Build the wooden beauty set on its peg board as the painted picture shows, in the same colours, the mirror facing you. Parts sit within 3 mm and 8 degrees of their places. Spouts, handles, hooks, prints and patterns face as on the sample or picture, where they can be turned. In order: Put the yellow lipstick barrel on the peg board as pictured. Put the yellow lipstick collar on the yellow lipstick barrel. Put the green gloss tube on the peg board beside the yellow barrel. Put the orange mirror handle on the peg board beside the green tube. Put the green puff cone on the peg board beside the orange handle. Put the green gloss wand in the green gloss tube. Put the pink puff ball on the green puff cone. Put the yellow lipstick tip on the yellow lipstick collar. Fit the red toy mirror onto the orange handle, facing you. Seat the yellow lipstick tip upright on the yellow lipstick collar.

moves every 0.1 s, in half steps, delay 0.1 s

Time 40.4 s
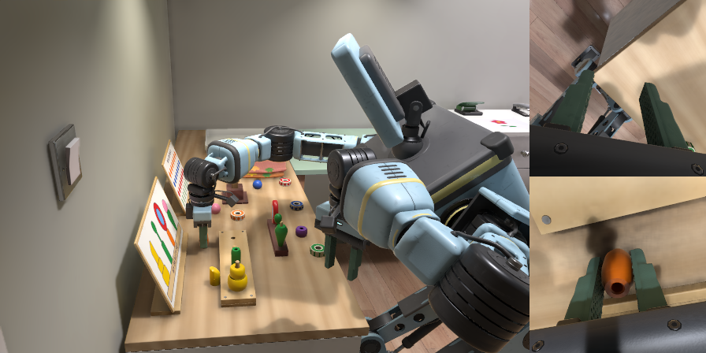C523 R465660508499600501513501401026e517604564 L545624425500600500431500572044e572581354

R502454498
R511438494
R522434487
R536444476500510498500
R550460467500520498500e505474503
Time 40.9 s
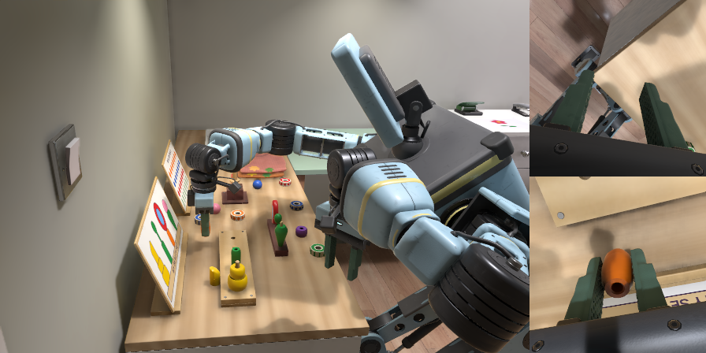C523 R470645505500600501509501400026e518597564 L545624425500600500431500572044e572581354

R565480458500526500500e502480500
R570496455500528500500e502488500
R563504460500522500500
R549506469500516498500
R525504483
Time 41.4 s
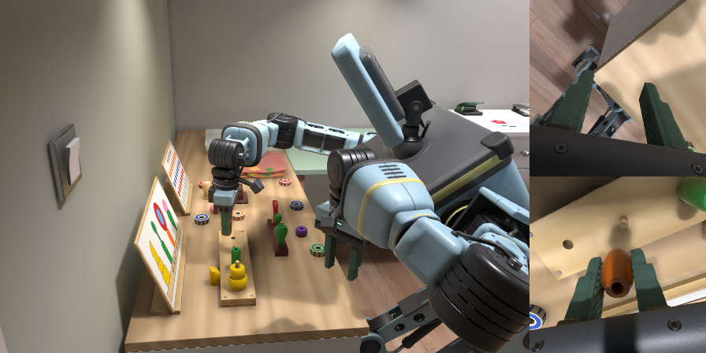C523 R486643495499600501489501401026e518593564 L545624425500600500431500572044e572581354

R507502494498502500500
hold
R498500502500500500500
R500502500
R502516498
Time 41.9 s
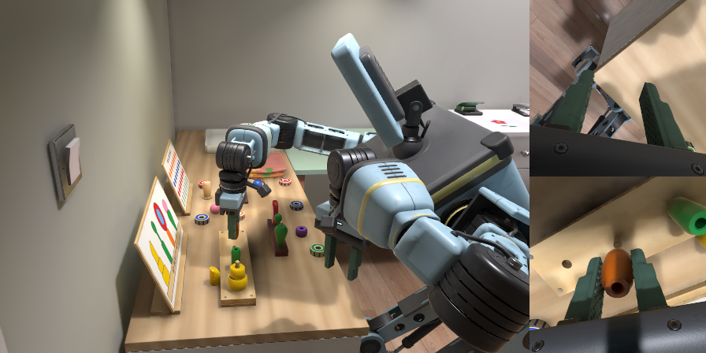C523 R488644494500600501487501401026e518594564 L545624425500600500431500572044e572581354

R504530499500502500500
R502532500
R500526500
R500520500
R500516500
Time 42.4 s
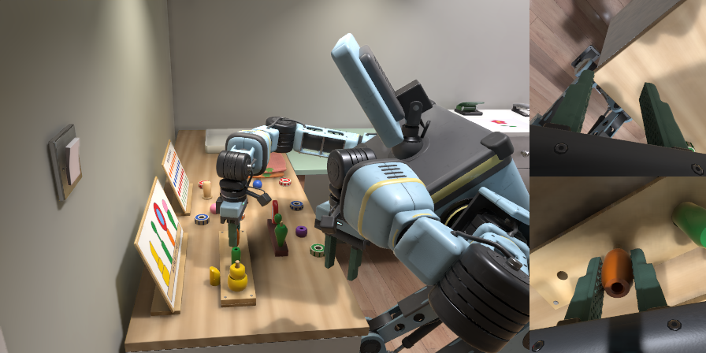C523 R488651494500600501486501401026e517597564 L545624425500600500431500572044e572581354

R500514500
R500516500
R500516500
R500516500
hold
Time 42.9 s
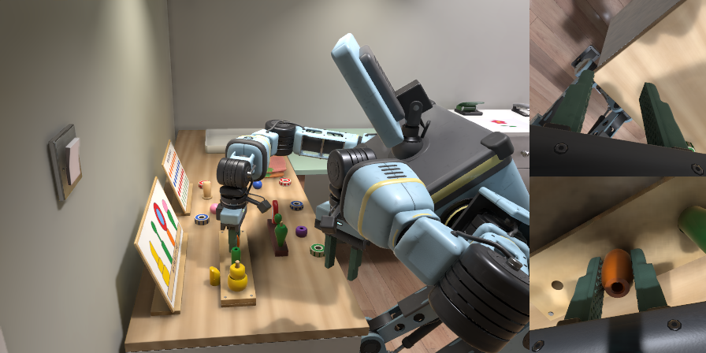C523 R488655494500600501486501401026e517599564 L545623425500600500431500572044e572581354

hold
hold
R500506500500500500521
R500500500
R500478500
R500450500
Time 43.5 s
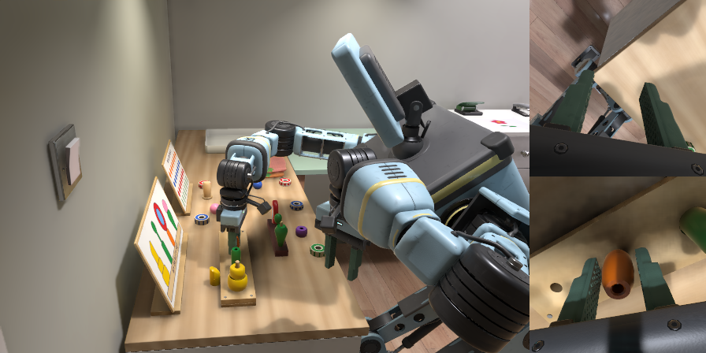C523 R488653494500600501486501401047e517599564 L545624425500600500431500572044e572581354

R502430502
R509424502500500500509
R531432510500510500500e510458516
R555448517500520500500
R574462523500528498500
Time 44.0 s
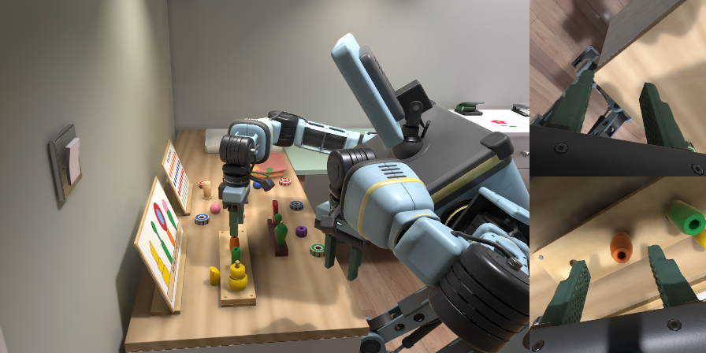C523 R495636496499600501479500402056e520589568 L545624425500600500431500572044e572581354

R585470527500532498500
R590474530500532500500
R590480528500532500500e521478541
R568498521500524498500e516484527
R541514512500514498500
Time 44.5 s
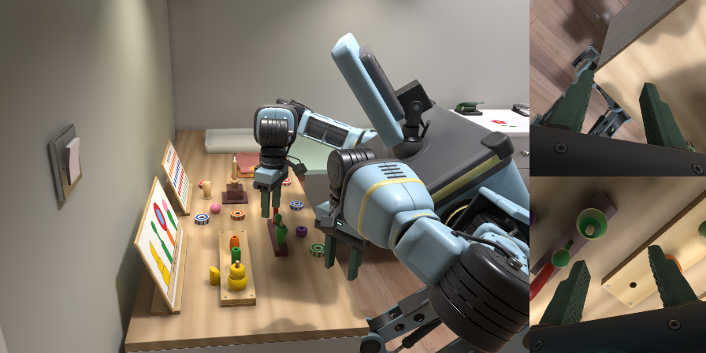C523 R517630503499600500452500412056e525584579 L545624425500600500431500572044e572581354

R520514506500508498500
hold
R500502500
hold
hold
hold
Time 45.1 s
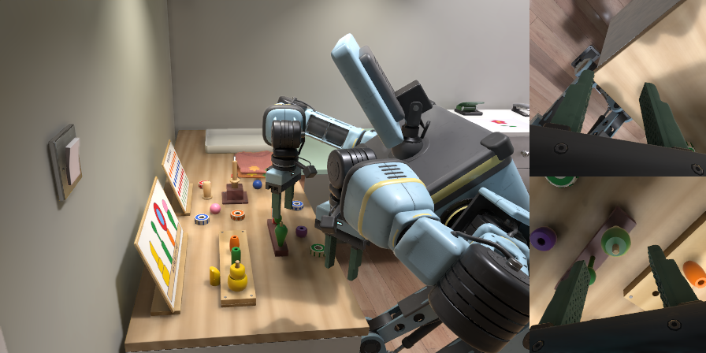C523 R520632504500600500449500414056e525584580 L545624425500600500431500572044e572581354

R500518502
R499538504
R499550506
R501554504
R500552502
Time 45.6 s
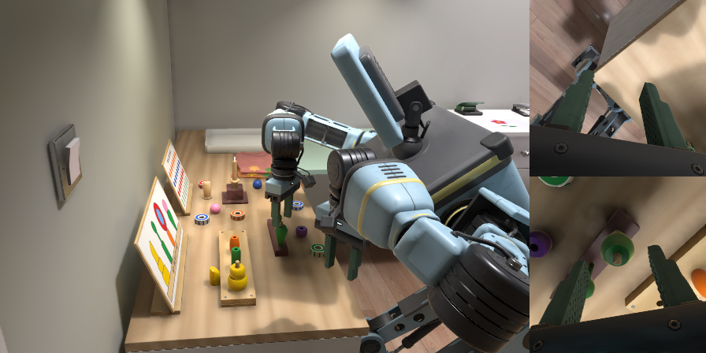C523 R520644505500600500449500414056e524590581 L545624425500600500431500572044e572581354

R500544500
R500530500
R500516500
R500506500
R500502500
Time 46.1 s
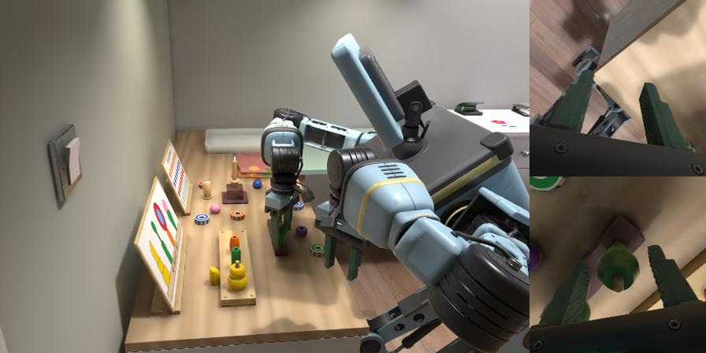C523 R520650505500600500449500414056e523594581 L545624425500600500431500572044e572581354

R500500500502500500467
Re499494496
hold
hold
hold
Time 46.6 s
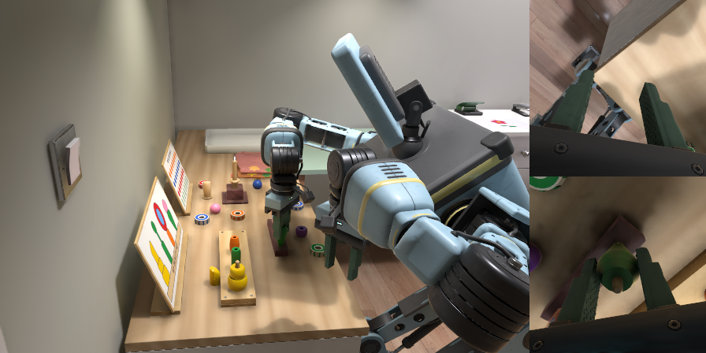C523 R520650505500600501449501414035e523593581 L545624425500600500431500572044e572581354

hold
R500480500
R500460500
R498450500
R494448501
R477452505500498500500e507474503
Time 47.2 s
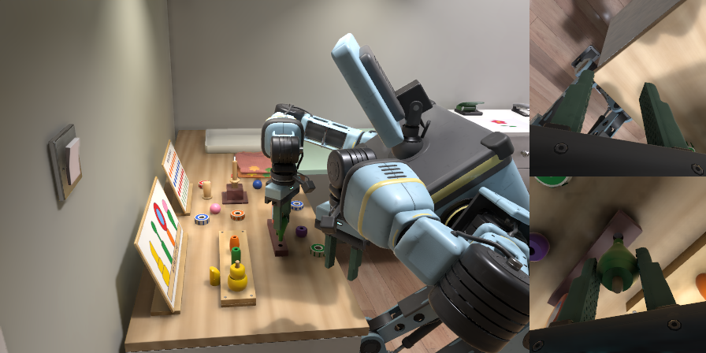C523 R518638505500600501450501414035e524589581 L545624425500600500431500572044e572581354

R455464509500494500500e505484503
R428482515500492500500e503496505
R404498522500490500500
R395504524500488502500
R401506523500488502500
